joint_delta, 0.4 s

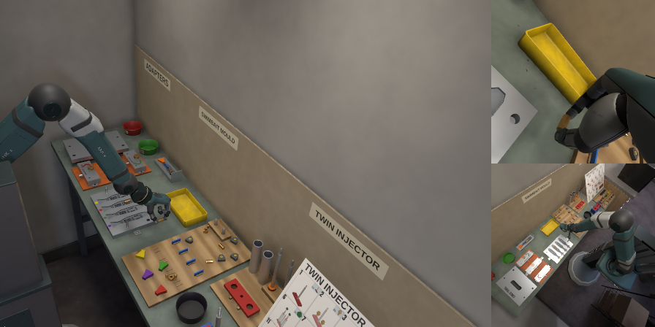R joints 96 39 118 -16 -11, 11 -535 54, -12 -3 -99, 4 -100 3, 10, tips 15 29 124, 15 63 126, 6 45 63. Torso joints 628. Base. Camera -973 -79 1069, 63 -53 -57, -57 -81 12

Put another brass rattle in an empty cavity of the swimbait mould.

R425470592457617490t501512497i501489497m500500500 B500500500
